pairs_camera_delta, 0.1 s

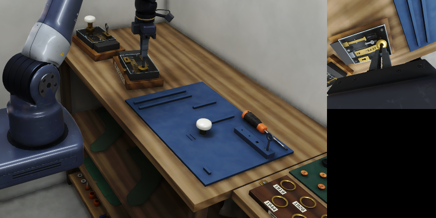R -71 -204 1499, -7 85 53, 33 52 -79, 7. Base. Camera 755, 7 -84 -53

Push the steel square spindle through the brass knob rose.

position x=-1 y=+2 z=+1 grip=-7 | base forward=+0 left=+0 turn_left=+0.0
